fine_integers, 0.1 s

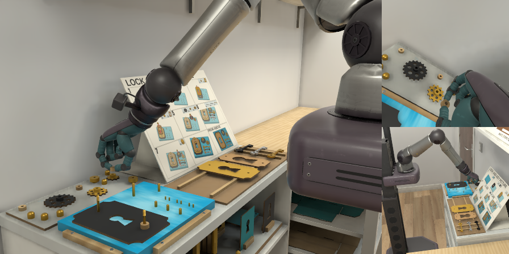R 591 10 63, 0 14 -99, 100 0 0, 4, tips 18 33 106, 19 59 108, 6 44 64, -10 42 58, -21 41 52. Base. Camera 7 582 346, 53 -82 -22, -84 -55 0
59106,964,6273,-21494,-21467,-1522,375,1796,3310,10596,1859,5936,10830,634,4435,6408,-1037,4172,5752,-2149,4061,5233,0,0,0

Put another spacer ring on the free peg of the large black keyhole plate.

55274,7367,6406,-21464,-21476,-1519,13,1767,3460,10487,1851,5595,10643,635,4446,6408,-1059,4195,5722,-2111,4059,5227,-2,-1,0
